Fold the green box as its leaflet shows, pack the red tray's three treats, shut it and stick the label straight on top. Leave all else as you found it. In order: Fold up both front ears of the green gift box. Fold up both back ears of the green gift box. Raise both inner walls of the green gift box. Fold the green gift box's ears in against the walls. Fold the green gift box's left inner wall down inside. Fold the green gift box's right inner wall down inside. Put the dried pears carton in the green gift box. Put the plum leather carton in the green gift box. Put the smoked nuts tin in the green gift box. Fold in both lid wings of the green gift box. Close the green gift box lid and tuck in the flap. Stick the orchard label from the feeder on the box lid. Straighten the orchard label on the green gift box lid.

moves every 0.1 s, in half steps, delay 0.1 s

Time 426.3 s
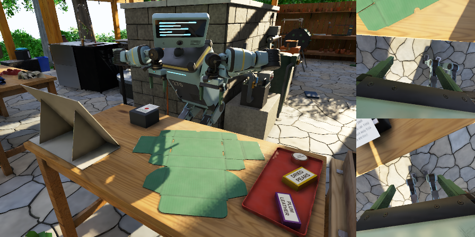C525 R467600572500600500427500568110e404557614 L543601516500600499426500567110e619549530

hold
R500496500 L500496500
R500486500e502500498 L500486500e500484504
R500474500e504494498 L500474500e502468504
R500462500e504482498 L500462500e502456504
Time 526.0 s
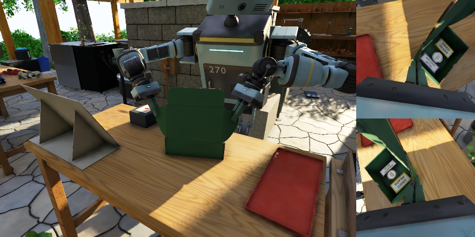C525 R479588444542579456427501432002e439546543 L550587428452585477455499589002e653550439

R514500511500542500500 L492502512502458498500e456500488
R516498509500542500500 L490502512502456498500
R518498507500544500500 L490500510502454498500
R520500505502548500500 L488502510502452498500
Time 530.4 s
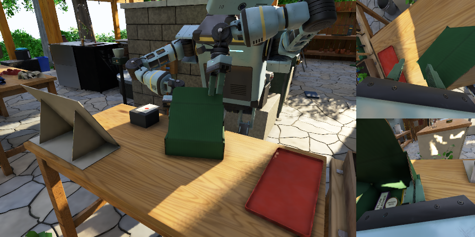C525 R491598458485533407401498515002e439564554 L531563435487590459477537590056e612497444

L439506530505546472500
L461500519503530482500
L486502507
hold
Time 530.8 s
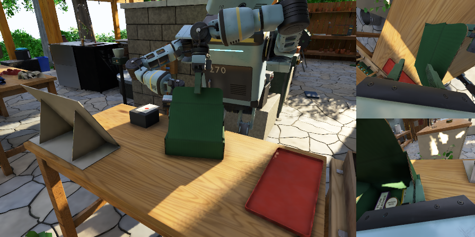C525 R491598458485533407401498515002e439564555 L518564441494594466516534593056e596500448

hold
hold
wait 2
L502498498
hold
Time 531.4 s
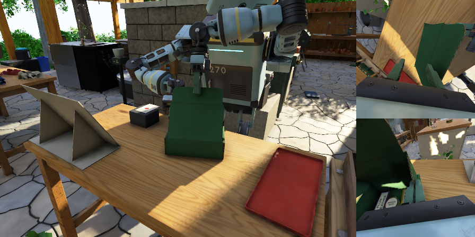C525 R491598458485533407401498515002e439564555 L517564441494594466517534592056e596500448

hold
hold
L503514518504498500500
L507526534508498498500
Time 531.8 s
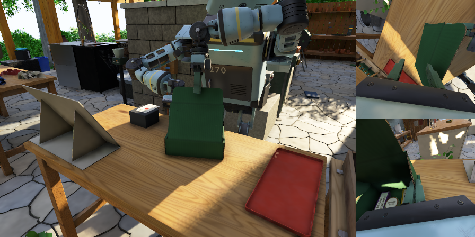C525 R491598458485533407401498515002e439564555 L518564441494594466516534593056e596500448

L507526534512498498500
L505522528512498498500
L503526526514500497500
L503532524516502497500
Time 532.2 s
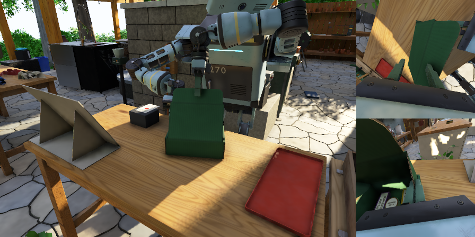C525 R491598458486532406401498515002e439564555 L519569448495596474515527595054e596502447

L503540518518500497500
L502544512518500497500e496530490
L502546506518500497500e496530490
L500542502518500497497
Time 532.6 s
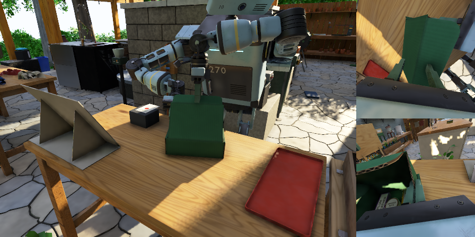C525 R491598458486532406401498514002e439564555 L519576451497599487516514598055e595507445

L500538498518500497500
L500538496518502495500
L500534492516500495500
L500532488516500497497
